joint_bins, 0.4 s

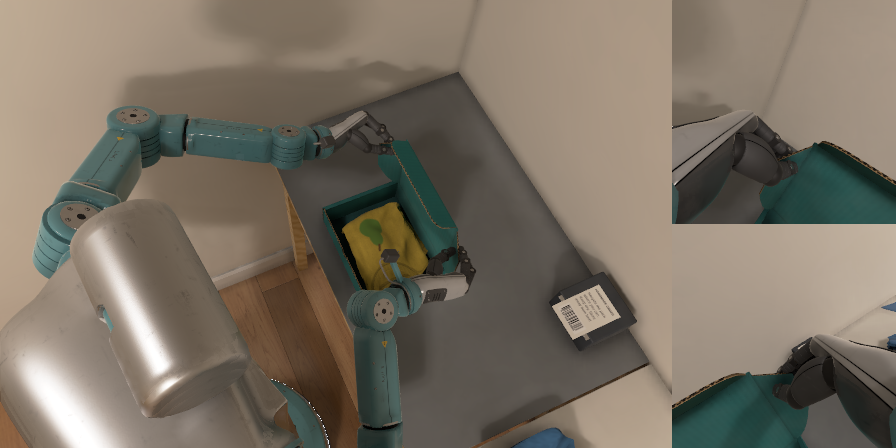R joints 24 13 -44 110 -38 -77 133, 556 -103 208, 82 39 -42, 43 -90 1, 0, tips 14 41 123, 21 52 125, 4 55 126. L joints 58 45 -72 93 2 -28 142, 636 147 209, 45 -78 -43, -87 -50 0, 0, tips 15 -37 124, 21 -50 126, 4 -50 124. Torso joints 345. Base. Camera 89 -273 1254, 30 32 -90, 73 -68 0

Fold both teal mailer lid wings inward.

131 123 124 123 122 119 132 0 129 127 128 128 127 127 128 127 127 122 126 133 134 118 115 134 0 129 128 128 128 128 128 128 128 128 128 128 128 128
